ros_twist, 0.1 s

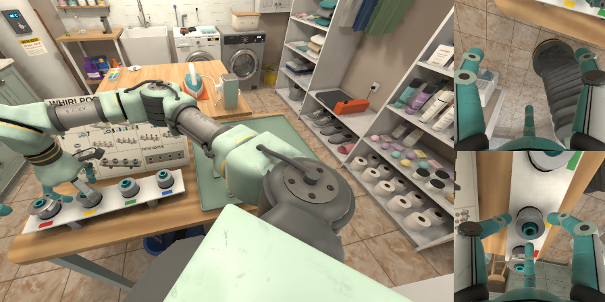R 564 -99 107, 0 0 -100, -52 86 0, 64, tips 0 -40 146, 35 20 147, -34 20 146. L 483 89 261, 0 0 -100, 0 -100 0, 142, tips 0 82 147, 71 -41 147, -71 -41 147. Base. Head -59 45. Camera 69 -70 558, 36 -61 -71, -86 -51 0

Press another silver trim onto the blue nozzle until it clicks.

right_twist: {linear: {x: -0.059, y: -0.157, z: 0.087}, angular: {x: 0.00, y: -0.01, z: -0.06}}
right_gripper: {position: 0.071}
right_thumb: {thumb_x: 0.000, thumb_y: 0.000, thumb_z: 0.000}
right_index: {index_x: 0.000, index_y: 0.000, index_z: 0.000}
right_middle: {middle_x: 0.000, middle_y: 0.000, middle_z: 0.000}
left_twist: {linear: {x: 0.000, y: 0.000, z: 0.000}, angular: {x: 0.00, y: 0.00, z: 0.00}}
left_gripper: {position: 0.142}
left_thumb: {thumb_x: 0.000, thumb_y: 0.000, thumb_z: 0.000}
left_index: {index_x: 0.000, index_y: 0.000, index_z: 0.000}
left_middle: {middle_x: 0.000, middle_y: 0.000, middle_z: 0.000}
cmd_vel: {linear: {x: 0.000, y: 0.000}, angular: {z: 0.00}}
head: {pan: 0.00, tilt: 0.00}
